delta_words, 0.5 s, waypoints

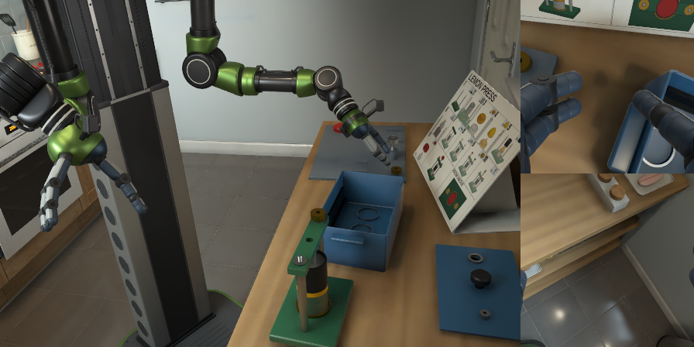R -287 374 621, 29 71 -64, -68 -32 -66, 126, tips 0 -75 146, 12 74 147, -12 74 147. L 268 577 1124, 59 80 -8, -8 -4 -100, 40, tips 0 29 145, 12 -28 147, -12 -28 147. Base. Camera 707, -4 47 88, 100 9 0

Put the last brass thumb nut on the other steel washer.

R right 1 away 1i500500500m500500500 L right 60 down 64 away 113 tipaway 3 ccw 4 tipleft 12t500500500i500500500m500500500 B500500500
